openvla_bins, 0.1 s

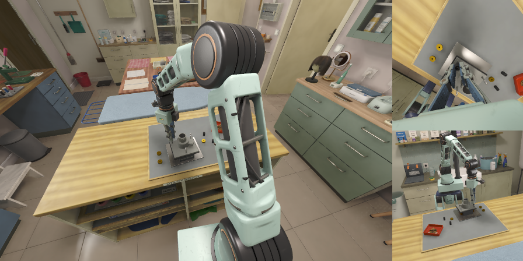R -130 31 721, -1 72 69, 38 -64 67, 13. Base. Camera 649, 0 -72 -69

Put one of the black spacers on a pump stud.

128 128 129 128 128 128 14 128 128 128
